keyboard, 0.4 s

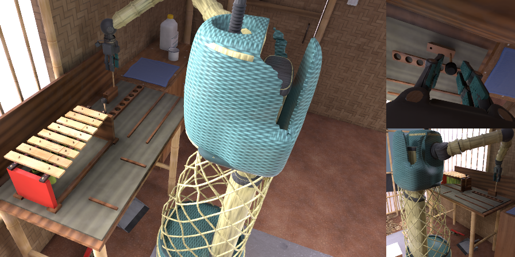R -384 864 1550, 1 100 0, 33 -1 94, 40. Base. Camera 1084, 6 64 77, 99 -10 0

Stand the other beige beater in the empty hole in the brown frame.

> a1 f3 x22
